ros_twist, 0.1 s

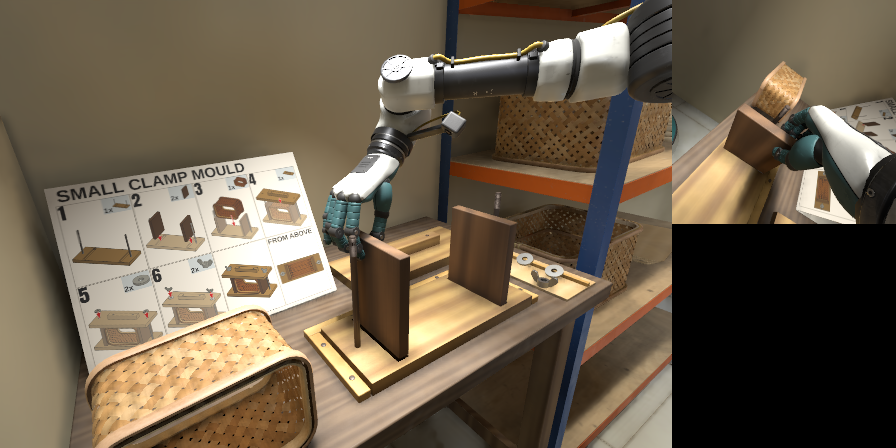R 399 -550 160, 1 16 -99, 79 60 11, 12, tips 19 39 124, 23 67 125, 4 65 122, -12 66 121, -28 88 109. Base. Camera 436 -78 379, 1 -93 -36, -100 1 -6

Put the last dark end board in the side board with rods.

twist: {linear: {x: -0.001, y: -0.004, z: -0.022}, angular: {x: 0.00, y: 0.00, z: 0.00}}
gripper: {position: 0.000}
thumb: {thumb_x: 0.000, thumb_y: 0.000, thumb_z: 0.000}
index: {index_x: 0.000, index_y: 0.000, index_z: 0.000}
middle: {middle_x: 0.000, middle_y: 0.000, middle_z: 0.000}
ring: {ring_x: 0.000, ring_y: 0.000, ring_z: 0.000}
little: {little_x: 0.000, little_y: 0.000, little_z: 0.000}
cmd_vel: {linear: {x: 0.000, y: 0.000}, angular: {z: 0.00}}
